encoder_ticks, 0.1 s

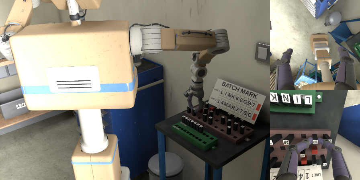R joints 68 69 -105 90 -49 -6 69, 318 -474 59, 8 7 -99, 76 64 10, 8, tips 0 -13 145, 0 12 146. L joints 126 3 -110 84 -76 37 -101, 398 98 388, 0 0 -100, 0 -100 0, 126, tips 0 75 146, 0 -74 147. Torso joints 705. Base. Camera -1059 -342 859, 89 11 -44, 9 -99 -8
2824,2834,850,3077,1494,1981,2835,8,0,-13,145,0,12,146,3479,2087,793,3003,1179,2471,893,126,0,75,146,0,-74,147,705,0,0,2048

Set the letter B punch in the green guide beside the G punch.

2824,2834,851,3079,1494,1980,2836,0,0,8,135,0,-17,130,3479,2087,793,3004,1179,2471,894,126,0,75,146,0,-74,147,705,0,0,2048
